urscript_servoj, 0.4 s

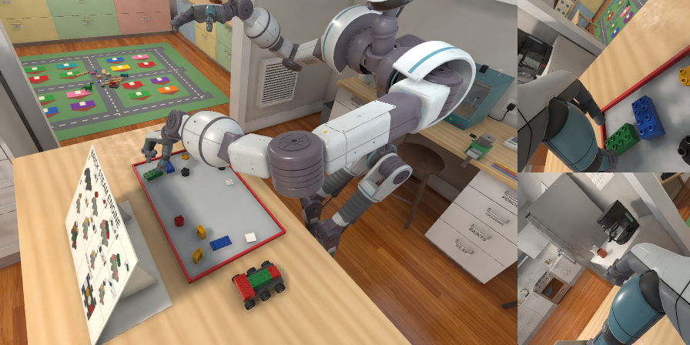R joints 17 60 32 127 -108 51 -91, 629 -413 456, 53 81 -25, 82 -57 -9, 119, tips 21 -14 152, 30 130 154, 6 130 155. L joints 104 20 -102 84 50 -40 18, 834 -106 68, 33 15 -93, -50 87 -4, 26, tips 21 -26 153, 22 -91 154, 9 -54 93. Torso joints 487. Base. Camera 766 741 783, -29 -68 -67, -95 30 10
servoj([0.2897, 1.0388, 0.5499, 2.2175, -1.8900, 0.8947, -1.5796]) # right
rq_move(0) # right
set_thumb([0.021, -0.014, 0.152]) # right
set_index([0.030, 0.130, 0.154]) # right
set_middle([0.006, 0.130, 0.155]) # right
servoj([1.8128, 0.3550, -1.7805, 1.4736, 0.8736, -0.6919, 0.3185]) # left
rq_move(199) # left
set_thumb([0.021, -0.026, 0.153]) # left
set_index([0.022, -0.091, 0.154]) # left
set_middle([0.009, -0.054, 0.093]) # left
set_torso([0.487])
set_base([0.000, 0.000, 0.0000])

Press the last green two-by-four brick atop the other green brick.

servoj([0.2889, 1.0371, 0.5489, 2.2154, -1.8886, 0.8927, -1.5827]) # right
servoj([1.8001, 0.3432, -1.7809, 1.4535, 0.8555, -0.6801, 0.3208]) # left
rq_move(198) # left
set_thumb([0.022, -0.026, 0.153]) # left
set_middle([0.009, -0.055, 0.092]) # left
set_base([0.000, 0.000, 0.0001])
